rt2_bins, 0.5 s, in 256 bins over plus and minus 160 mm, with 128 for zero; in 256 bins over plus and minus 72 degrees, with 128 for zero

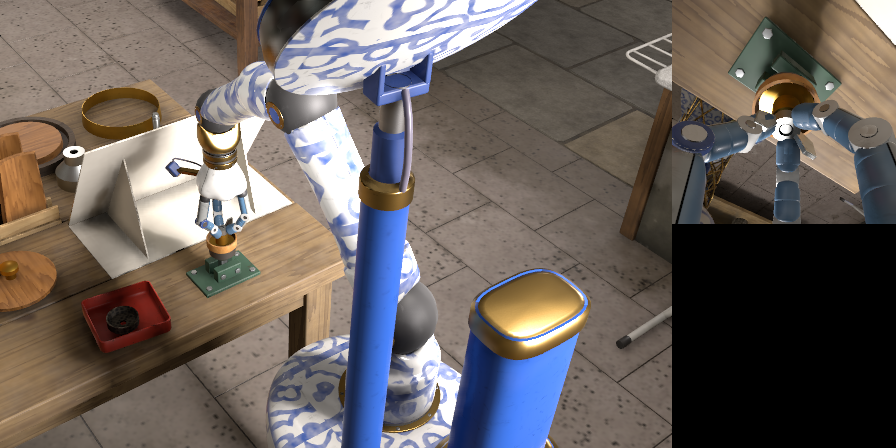R 518 37 919, -1 0 -100, 20 -98 0, 14, tips 0 -15 145, 18 5 146, -7 8 144. Base. Camera -637 643 1968, 63 -47 -62, -57 -82 4

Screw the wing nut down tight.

0 127 128 128 128 128 89 242 128 128 128 129 126 128 132 131 125 128 128 128
